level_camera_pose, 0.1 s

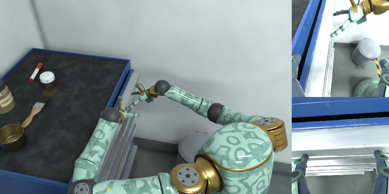R -71 802 874, -79 58 17, 21 0 98, 83, tips 0 -50 96, 0 51 96. L -84 720 719, 17 62 76, 98 0 -22, 83, tips 0 58 91, 0 -57 92. Camera 1609, 0 67 75, 100 0 0
R482700469421558517521500598083t500500500i500500500 L479680430517562576598500478083t500500500i500500500

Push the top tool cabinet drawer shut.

R478700469421558517521500598073i500495502 Lt500501500i500499500
